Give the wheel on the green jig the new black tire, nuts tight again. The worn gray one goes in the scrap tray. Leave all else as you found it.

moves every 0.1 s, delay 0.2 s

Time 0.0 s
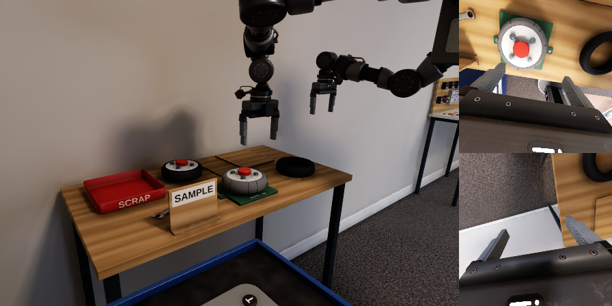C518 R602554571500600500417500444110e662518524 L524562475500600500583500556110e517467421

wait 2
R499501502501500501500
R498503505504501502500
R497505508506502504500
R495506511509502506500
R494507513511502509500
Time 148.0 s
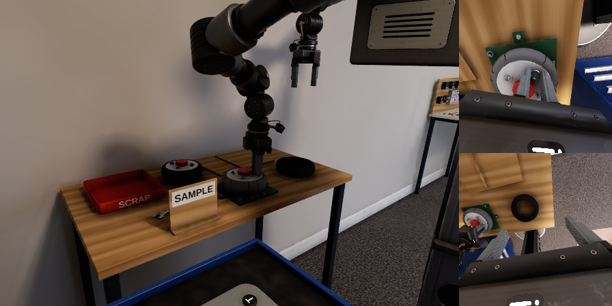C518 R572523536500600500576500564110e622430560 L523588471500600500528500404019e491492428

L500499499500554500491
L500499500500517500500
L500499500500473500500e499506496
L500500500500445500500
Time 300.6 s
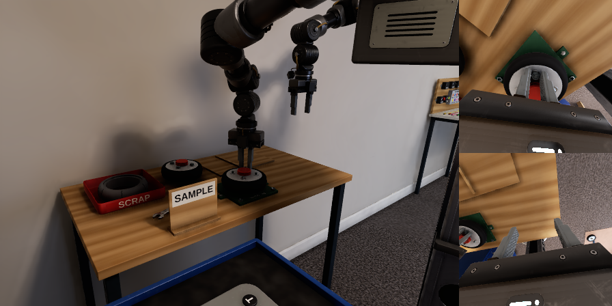C518 R570549535500600500580500559070e616453563 L515587482500600500592500462019e496489433

L500501499500484500500
L500500500500527500500e499490505
L501500500500555500500
L501500500500562501500
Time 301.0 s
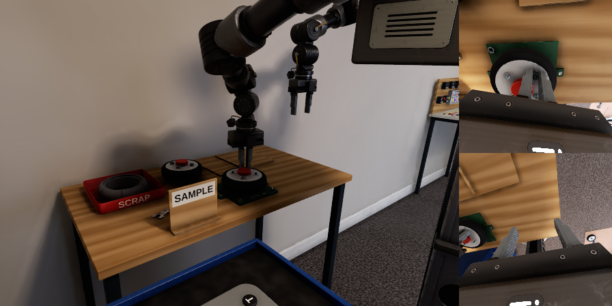C518 R570549535500600500580500559070e616453563 L514587483500600500594500534013e496494430

L501500499500562501500
L501500499500554500506
L500500499500517500500
L499500500500473500500e501506499
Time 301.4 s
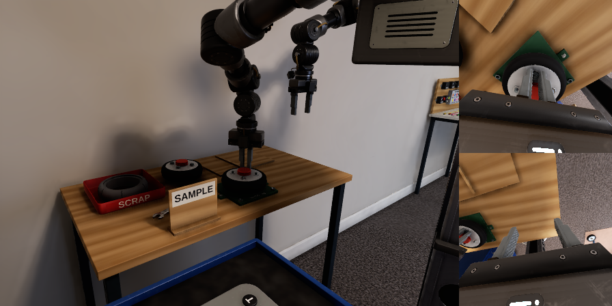C518 R570549535500600500580500559070e616453563 L515588482500600500592500460013e496487433

L499500500500445500500
L498500500500438500500
L498500500500438500500
L499500500500447500491
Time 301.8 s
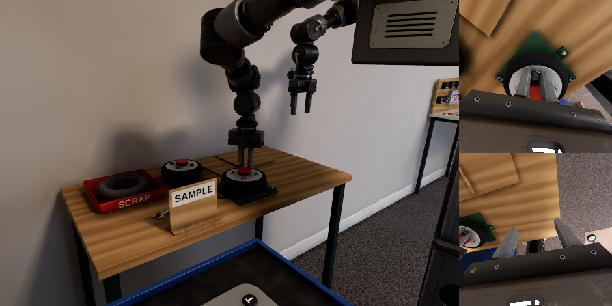C518 R570549535500600500580500559070e616453563 L515588482500600500596500472019e496488433

L500500500500484500500e500501499
L501500500500527500500
L501500500500555500500
L501500499500562500500
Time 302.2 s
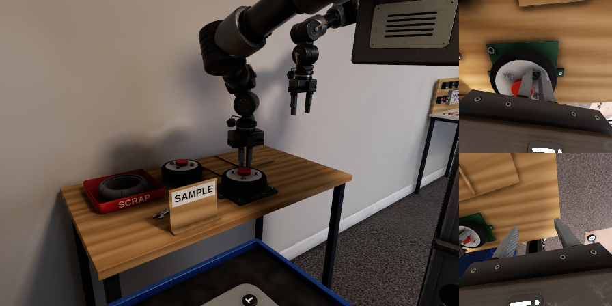C518 R570549535500600500580500559070e616453563 L514588482500600500594500534013e496493430

L501500499500563500500
L501500499500555501506e501483509
L500500499500516501500
L499500500500473500500
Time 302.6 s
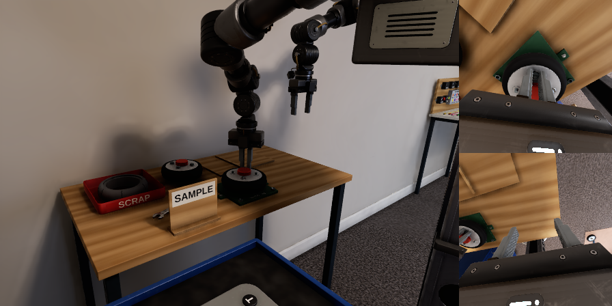C518 R570549535500600500580500559070e617453563 L515588482500600500591500459013e496488433

L499500500500444499500
L498500500500438500500
L498500500500438500500e501514494
L499499500500446500491
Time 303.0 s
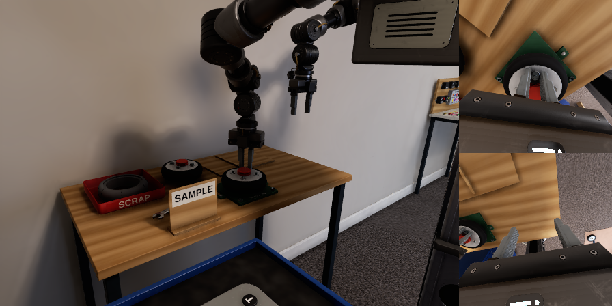C518 R570549535500600500580500559070e616453563 L515588482500600500596500472019e496489433

L500500500500484500500
L501500500500527500500
L502500500500555500500
L501500500500561500500
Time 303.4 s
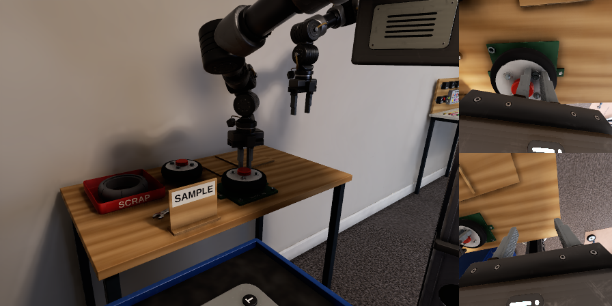C518 R570549535500600500580500559070e617453563 L514588482500600500593500536019e496493431

L501500499500562500500e500481510
L501499499500558500500
L500499499500539500500
hold
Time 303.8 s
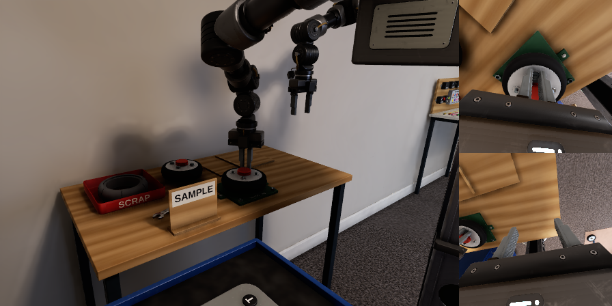C518 R570549535500600500580500559070e617453563 L515588482500600500591500459013e496488433

L500499500500503501500
hold
hold
hold
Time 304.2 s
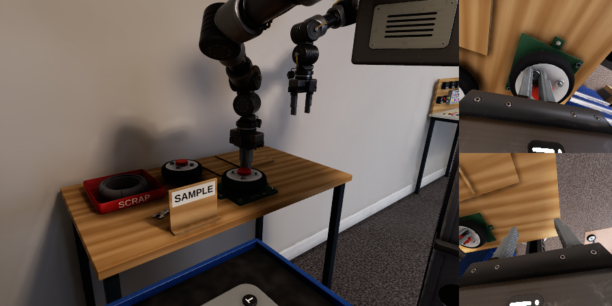C518 R570549535500600500580500559070e617453563 L515588482500600500572500431013e496485435

L499499500500477500506
L499499500500454500500
L498499500500440500500
L498501499500438500500e501516492
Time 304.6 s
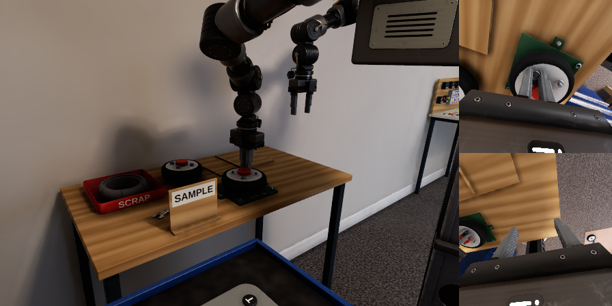C518 R570549535500600500580500559070e617453563 L515588482500600500578500437013e496485435

L498501500500438500500
L500500500500446500491
L501500500500484500500
L501500500500527500500
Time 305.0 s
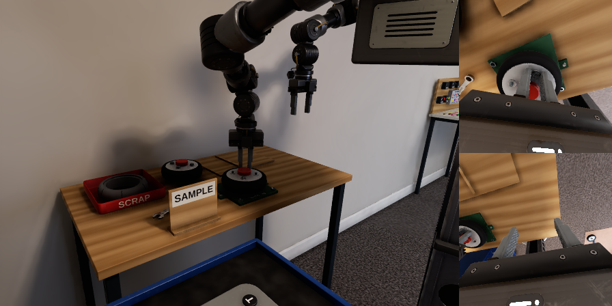C518 R570549535500600500580500559070e616453563 L514588482500600500599500513019e496491431

L501500500500555500500e498484507
L501500499500561500500
L501500499500561500500
L501500499500554500510
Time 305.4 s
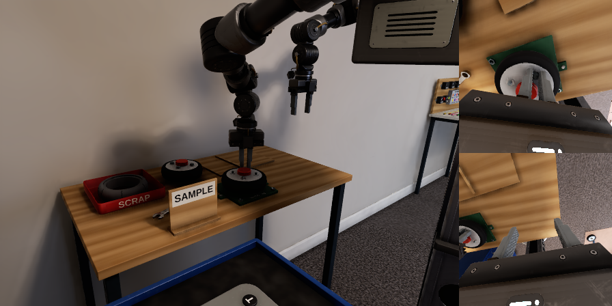C518 R570549535500600500580500559070e616453563 L515588483500600500600500499013e496491432

L500500499500517500506
L499500500500476500500e500504498
L499500500500461500500
L499499500500468500500
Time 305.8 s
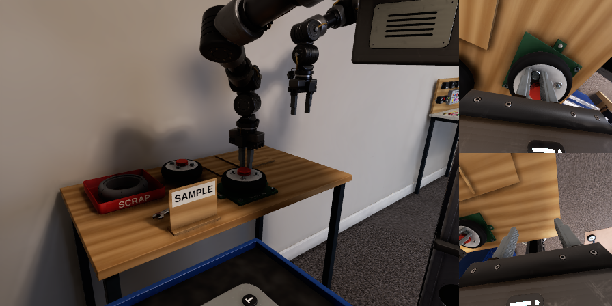C518 R570549535500600500580500559070e616453563 L515588482500600500580500441022e496486434

L499500500500476500500
L500500500500479500500
L500500500500480500500
L499500500500477500500
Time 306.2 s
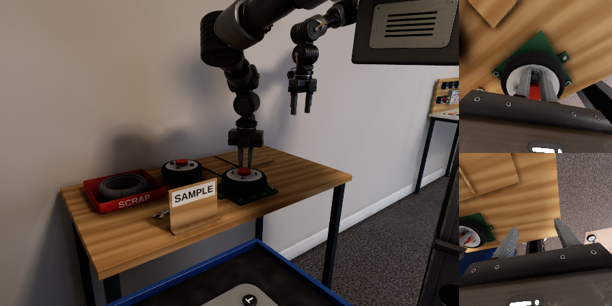C518 R570549535500600500580500559070e616453563 L514588482500600500598500481019e496489432

L499500500500464500500
L499500500500458500491
L500500499500488500500e500501500
L501500499500528500500
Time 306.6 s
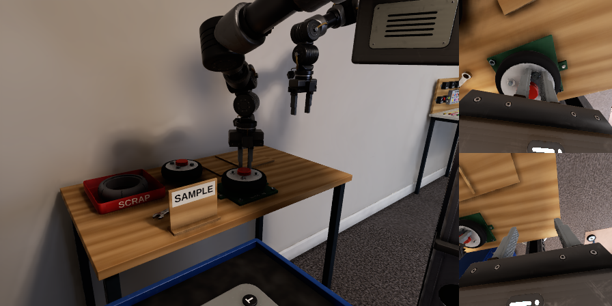C518 R570549535500600500580500559070e616453563 L514588483500600500599500516019e496492431

L501499500500554500500
L501499500500561500500
L501499500500562500500e500482509
L501499499500555500510
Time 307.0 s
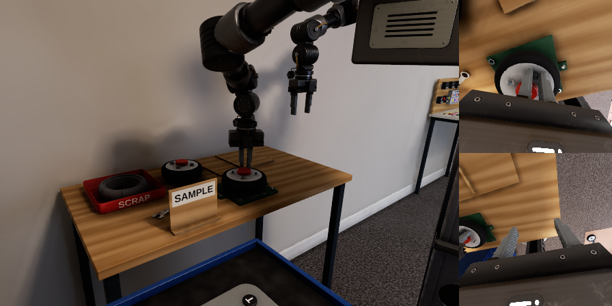C518 R570549535500600500580500559070e616453563 L514588482500600500600500500013e496491432

L500499499500517500506
L499499500500473500500
L499499500500444500500
L499500500500438500500e501515493
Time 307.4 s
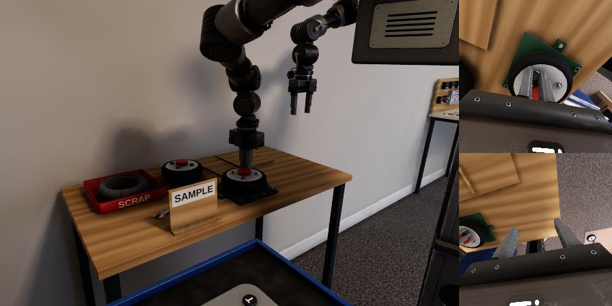C518 R570549535500600500580500559070e616453563 L515588482500600500580500440015e496486434

L499501499500438500500
L499500500500446500491
L500501500500484500500
L500500500500527500500
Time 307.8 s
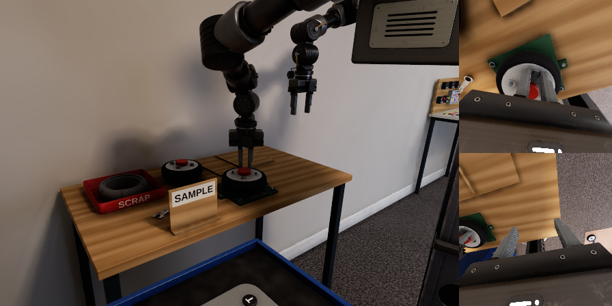C518 R570549535500600500580500559070e616453563 L514587482500600500599500513019e496492431

L501500500500555501500e499484509
L501500500500561501500
L501500500500563500500
L500500499500554500506
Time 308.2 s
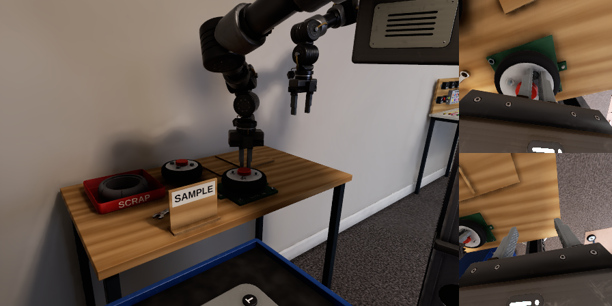C518 R570549535500600500580500559070e616453563 L515588482500600500600500500013e496491432

L500500500500516500500
L499500500500473500500e500505498
L499500500500445500500
L498499500500439500500
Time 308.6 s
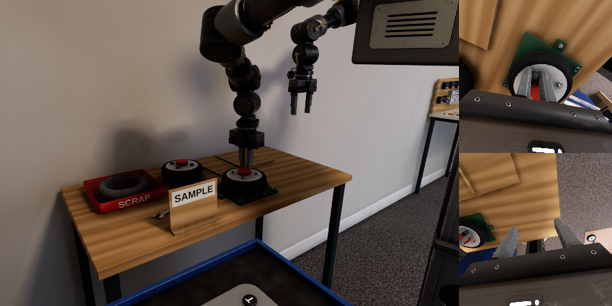C518 R570549535500600500580500559070e616453563 L515588482500600500580500441019e496486434

L499500500500438500500
L499500499500446500491
L500500499500484500500
L501500500500527500500e499491504
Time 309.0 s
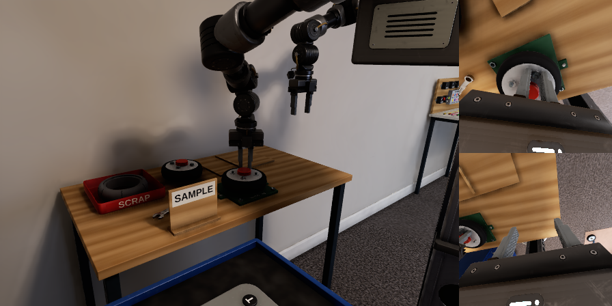C518 R570549535500600500580500559070e617453563 L514587483500600500599500512019e496492431

L501500501500555500500
L502500500500561500500
L501499500500562500500
L501499499500558500500e500482509
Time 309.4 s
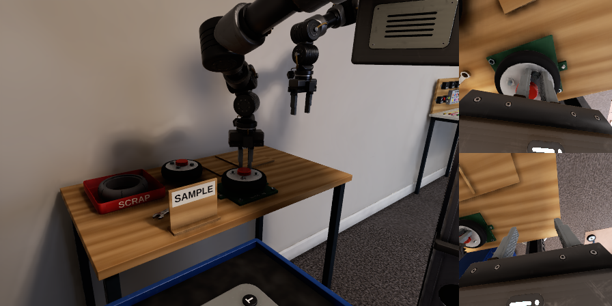C518 R570549535500600500580500559070e617453563 L514588482500600500600500499019e496491432

L500499499500538500500
L500499499500517500500
hold
hold
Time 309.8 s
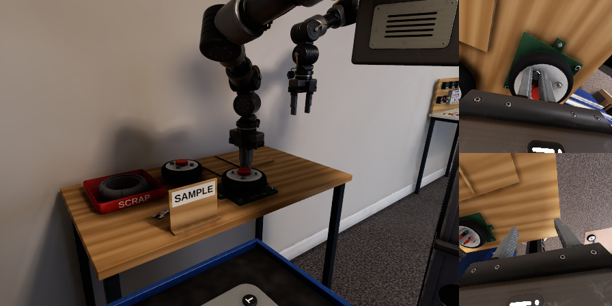C518 R570549535500600500580500559070e617453563 L515588482500600500574500433014e496485435

hold
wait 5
L500498500500477500510
L499498500500454500505
L498499500500440500500
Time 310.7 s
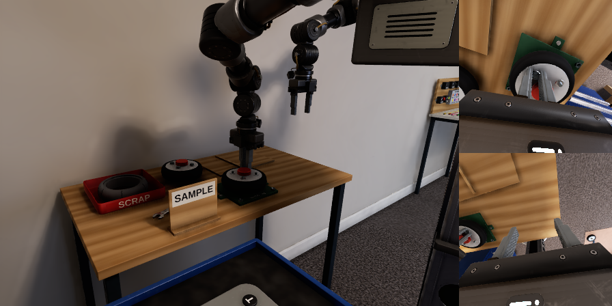C518 R570549535500600500580500559070e617453563 L515588482500600500572500431014e496485435

L498499500500439500500e501514494
L499500499500438500500
L500500500500446500491
L500501499500485500500
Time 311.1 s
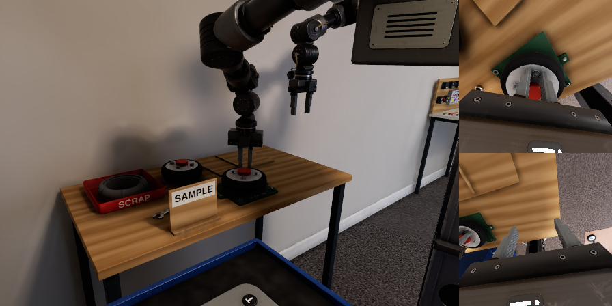C518 R570549535500600500580500559070e617453563 L514587482500600500600500493019e496490432

L500501500500527500500
L501501500500555500500
L501501500500561500497e500483510
L501500499500563500500
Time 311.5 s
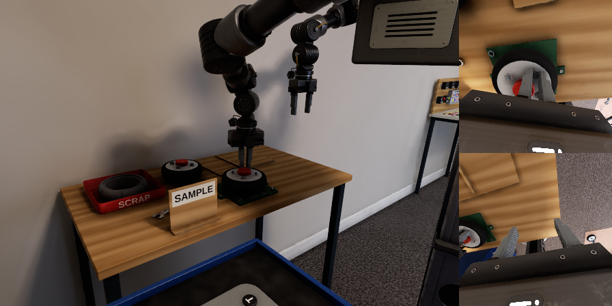C518 R570549535500600500580500559070e617453563 L514587482500600500598500519013e496492431

L501500499500557501506
L500500499500531501500
L499500500500502500500
L499500500500484500500
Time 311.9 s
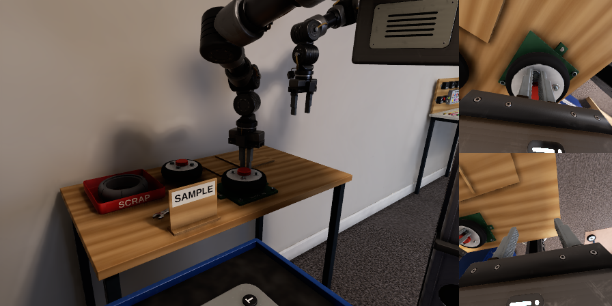C518 R570549535500600500580500559070e616453563 L515587482500600500587500450013e496486434

L500500500500480500500
L500500499500479500500
L500500500500477500500
L499500501500464500500e501508497
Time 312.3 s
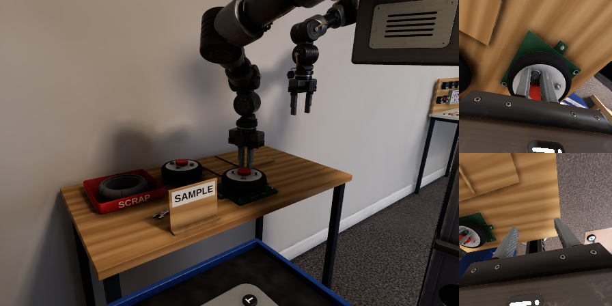C518 R570549535500600500580500559070e616453563 L515587482500600500586500449019e496487434

L499500500500450500500
L499500500500441500500
L499500499500446500491
L500500499500484500500e500502499
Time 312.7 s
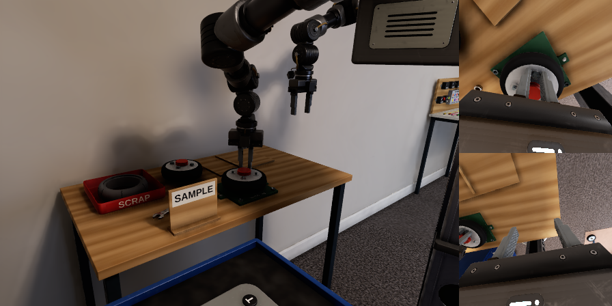C518 R570549535500600500580500559070e616453563 L514587483500600500600500492019e496490432

L501500500500527500500
L501499501500555500500
L501499500500560500500
L500499500500547500500
